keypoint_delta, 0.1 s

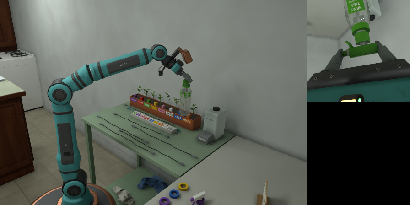R 197 376 1314, 76 65 9, -12 0 99, 85. Base. Camera 816, 0 37 93, 100 -1 0

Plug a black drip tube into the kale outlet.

R531506440487501480514501473 B500500500
